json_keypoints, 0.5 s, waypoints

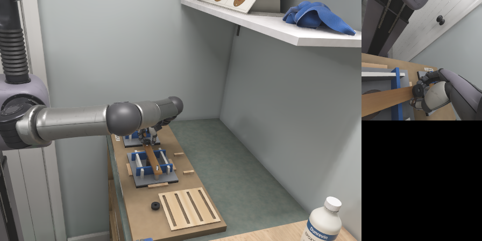R 460 6 94, 1 -1 -100, -64 77 -1, 30, tips 11 18 105, 20 60 105, 5 60 105, -9 36 47. Base. Camera 236 -925 679, 31 84 -45, 95 -31 9
{"arm": {"points": [458.4, 6.7, 214.3, 475.5, -13.2, 94.6, 443.8, 25.3, 94.1], "thumb": [11.5, 17.8, 104.7], "index": [20.0, 60.3, 105.1], "middle": [4.9, 60.2, 104.8], "ring": [-9.1, 35.7, 47.2]}, "base": [0.0, 0.0, 0.000]}

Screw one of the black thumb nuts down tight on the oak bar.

{"arm": {"points": [459.2, 6.7, 215.1, 483.0, 17.3, 95.1, 435.3, -3.4, 95.1], "thumb": [11.6, 16.0, 104.7], "index": [20.0, 62.2, 105.1], "middle": [4.9, 61.0, 104.7], "ring": [-8.1, 33.7, 52.2]}, "base": [-0.3, 0.1, 0.000]}
